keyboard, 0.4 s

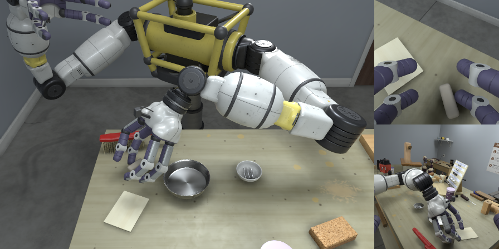R -358 361 957, 79 7 -60, -59 -13 -79, 202, tips 29 -117 235, 29 116 235, -29 116 235, -29 -116 235. L -180 719 642, -58 74 -34, -51 0 86, 64, tips 29 45 235, 29 -45 235, -29 -45 235, -29 45 235. Camera 1706, 0 65 76, 100 0 0

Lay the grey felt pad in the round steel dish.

L> d13 r8 s12 x1
